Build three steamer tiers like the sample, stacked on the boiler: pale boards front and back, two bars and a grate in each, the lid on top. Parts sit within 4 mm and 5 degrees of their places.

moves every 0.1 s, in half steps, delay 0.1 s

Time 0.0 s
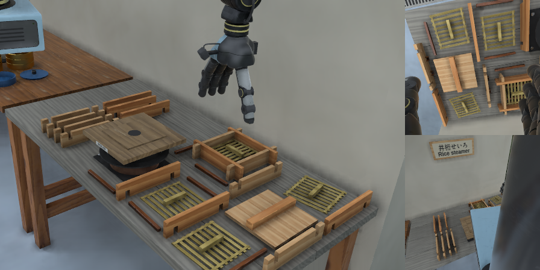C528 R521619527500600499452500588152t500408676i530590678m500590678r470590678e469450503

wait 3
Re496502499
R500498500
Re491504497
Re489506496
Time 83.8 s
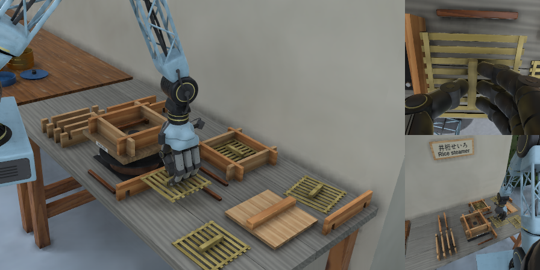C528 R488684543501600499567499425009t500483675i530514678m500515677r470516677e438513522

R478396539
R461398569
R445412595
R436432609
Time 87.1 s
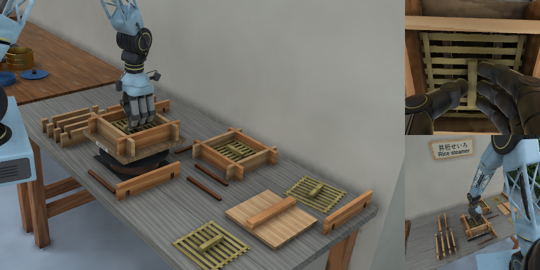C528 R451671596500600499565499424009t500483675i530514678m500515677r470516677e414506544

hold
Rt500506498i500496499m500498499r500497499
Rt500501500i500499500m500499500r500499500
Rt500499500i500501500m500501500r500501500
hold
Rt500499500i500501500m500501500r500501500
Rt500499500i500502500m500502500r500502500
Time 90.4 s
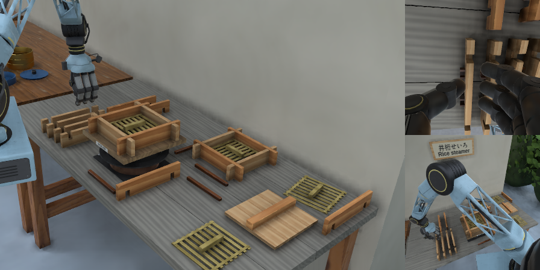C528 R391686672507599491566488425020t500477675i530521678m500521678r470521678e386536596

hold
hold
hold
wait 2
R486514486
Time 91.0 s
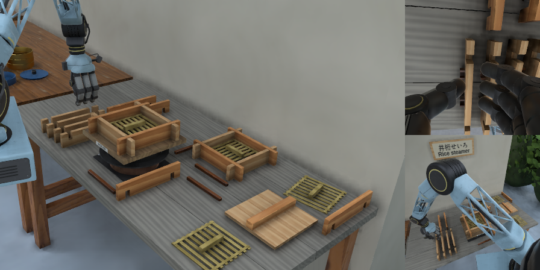C528 R391686672507599491566489425020t500477675i530521678m500521678r470521678e386535596

R471532473
R466546469501498498500
R473548475
R484540486e495516513
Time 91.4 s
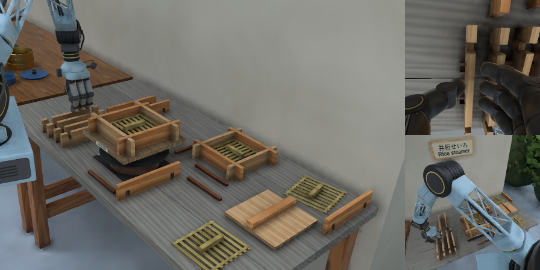C528 R386692667508599492566488426020t500477675i530521678m500521678r470521678e383536597

R493528495
R501514498
hold
hold
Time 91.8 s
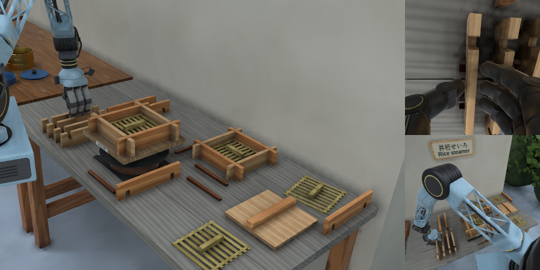C528 R385698666508599492566488426020t500477675i530521678m500521678r470521678e382539600

hold
Ri500499500m500499500r500499500
Rt500503500i500495500m500496500r500496500
hold
Ri500495500m500496500r500496500
Rt500503501i500495500m500496500r500495500
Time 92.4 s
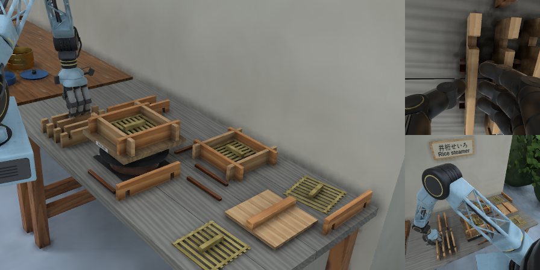C528 R385698666508599492566488426016t500479675i530517678m500518678r470518678e382539600

Rt500503500i500495500m500496500
Rt500499500i500499500m500496500r500495500
Rt500501500i500499500m500501500r500499500
Rt500506498i500497498m500499499r500498499
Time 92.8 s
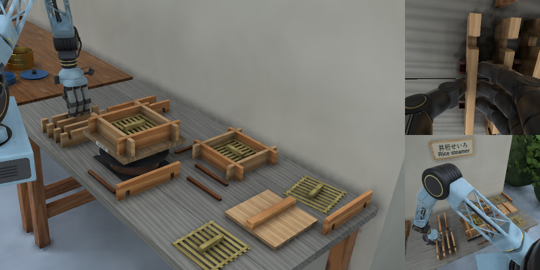C528 R385697666508599492566488426011t500480676i530514679m500515678r470515678e382539599

Rt500512496i500495498m500497498r500497498
R500498500t500515494i500493497m500494497r500494497
R500486500t500513495m500494498
R501468498i500492497r500493497
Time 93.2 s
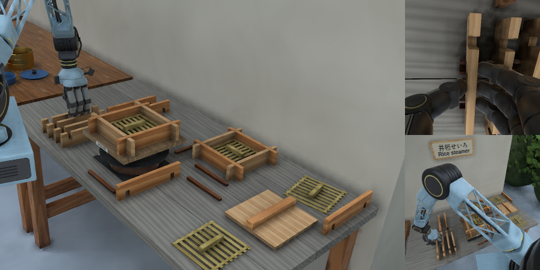C528 R385698666508599492566488426009t500481675i530514678m500514677r470514678e382539600

R506438489
R515410476
R538392448500496500500
R558390421499492502500
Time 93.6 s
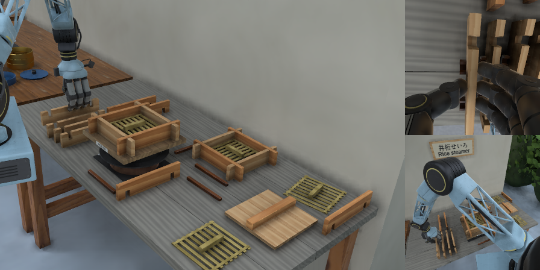C528 R386686664508599492566489426009t500482675i530514678m500514677r470514678e383531593

R581390403499486502500e542410388
R592390401497478501500e541416379
R599396406498468499500e536426379
R603406411498460499500
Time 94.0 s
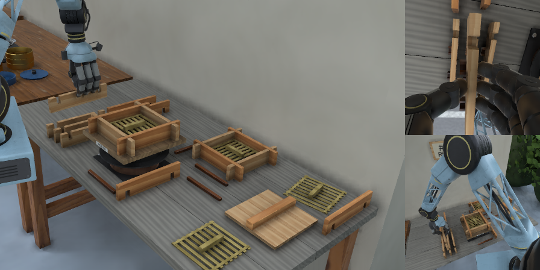C528 R401664646508599494573489433009t500482675i530514678m500514677r470514678e389513571

R611436420498450499500
R616468429498442499500
R614492443496438499500
R608496453498436499500
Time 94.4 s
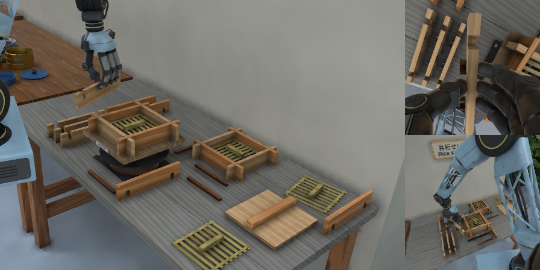C528 R422650630511599497592489461009t500482675i530514678m500514677r470514678e396503550

R603498460498434499500
R601498468500432500500
R598500475500432500500
R594500480501432498500
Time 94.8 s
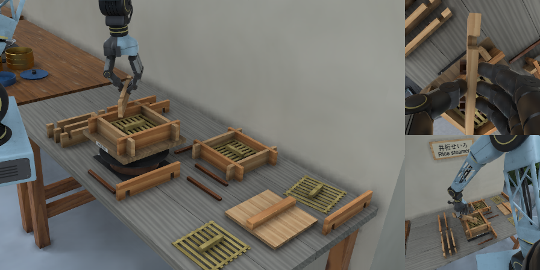C528 R444650621511599501599489507009t500482675i530514678m500514677r470514678e405503542

R591500483501430498500
R587498488501432498500
R568498492500446500500
R544502494500464500500
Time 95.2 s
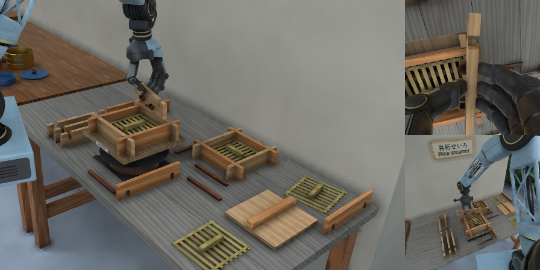C528 R460650618510599505587489548009t500482675i530514678m500514677r470514678e417505536

R522500499500482500500
hold
R503498499501500498500
hold
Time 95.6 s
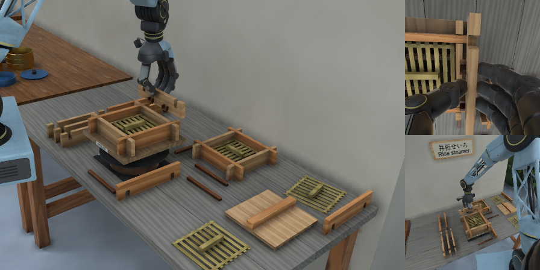C528 R468650618508599507574490566009t500482675i530514678m500514677r470514678e423507534

hold
R494506494
R487512489499500502500
R481514483497502503500
